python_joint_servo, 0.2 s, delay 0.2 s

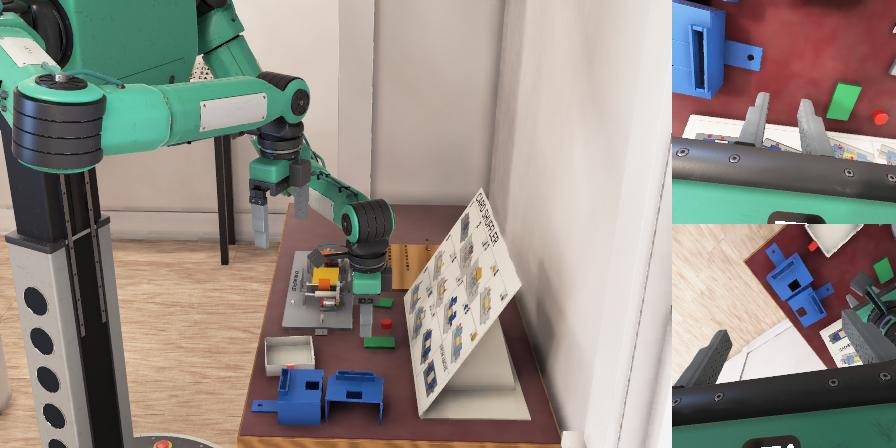R joints 87 36 -97 116 -96 83 -99, 489 -109 352, 0 0 -100, 0 100 0, 110. L joints 28 7 -42 81 23 -97 65, 563 54 103, 0 0 -100, -43 90 0, 29. Torso joints 870. Base. Camera 1129 -1153 902, -42 81 -41, 89 46 0
right.servo_j([1.516, 0.623, -1.695, 2.023, -1.681, 1.450, -1.732])
right.gripper.move(0.110)
left.servo_j([0.488, 0.123, -0.734, 1.405, 0.405, -1.694, 1.139])
left.gripper.move(0.029)
torso.move(0.870)
base.move(0.000, 0.000, 0.000)

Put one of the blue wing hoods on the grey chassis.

right.servo_j([1.516, 0.624, -1.695, 2.022, -1.681, 1.450, -1.733])
left.servo_j([0.530, 0.074, -0.735, 1.385, 0.405, -1.729, 1.147])
